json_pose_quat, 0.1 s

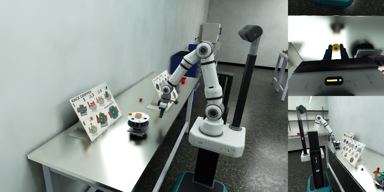R 58 -370 66, -1 -14 -99, 99 16 -3, 24. Base. Camera 1376 111 763, -84 -40 -36, -45 89 4
{"arm": {"position": [0.058, -0.370, 0.066], "rotation": [0.044, 0.646, 0.760, -0.055], "gripper": 0.024}, "base": [0.000, 0.000, 0.000]}

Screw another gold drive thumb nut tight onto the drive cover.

{"arm": {"position": [0.078, -0.387, 0.089], "rotation": [0.065, 0.510, 0.851, -0.104], "gripper": 0.000}}
